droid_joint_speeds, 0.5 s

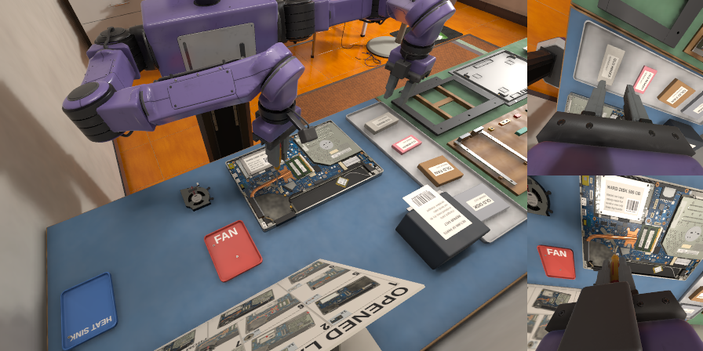R joints 95 11 99 89 -42 -124 -87, 453 44 930, 0 0 -100, -48 88 0, 16. L joints 107 101 90 124 -34 -133 5, 350 429 923, 0 0 -100, 93 37 0, 34. Torso joints 634. Base. Camera 846 -97 1390, -60 16 -78, 31 95 -4

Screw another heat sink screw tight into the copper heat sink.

[0.44, 0.00, -0.47, 0.00, 0.18, 0.50, 1.88, 1.00, 0.00, 0.00, 0.01, 0.00, 0.02, -0.01, 0.01, 0.64, -0.003, 0.000, 0.000, 0.000]
